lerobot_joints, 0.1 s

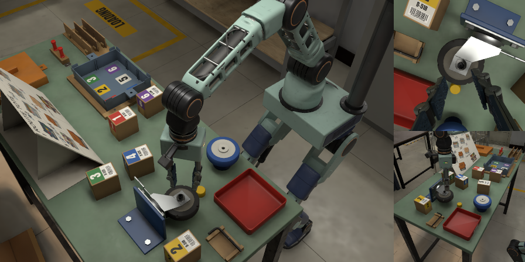R joints -6 31 4 76 -1 72 149, 589 87 143, 2 2 -100, 64 -77 0, 44. Torso joints 271. Base. Camera 943 583 1025, -41 -52 -75, -79 61 1
{"j1.pos": -5.7, "j2.pos": 30.6, "j3.pos": 3.9, "j4.pos": 75.7, "j5.pos": -0.9, "j6.pos": 72.3, "j7.pos": 149.3, "grip.pos": 32, "t1.pos": 270.9, "forward.pos": 0.0, "left.pos": 0.0, "turn_left.pos": 0.0}

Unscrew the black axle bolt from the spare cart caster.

{"j1.pos": -7.0, "j2.pos": 34.9, "j3.pos": 3.5, "j4.pos": 69.2, "j5.pos": -1.9, "j6.pos": 75.9, "j7.pos": 150.3, "grip.pos": 32, "t1.pos": 270.9, "forward.pos": -0.1, "left.pos": 0.1, "turn_left.pos": 0.0}
